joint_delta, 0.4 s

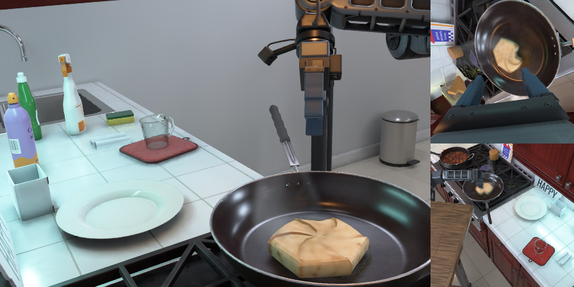R joints -25 98 79 113 115 98 1, 858 -208 236, 60 5 -80, -80 -6 -60, 80. Torso joints 341. Camera 1618 -144 471, -90 -28 -34, -28 96 -6

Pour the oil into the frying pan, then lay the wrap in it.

done
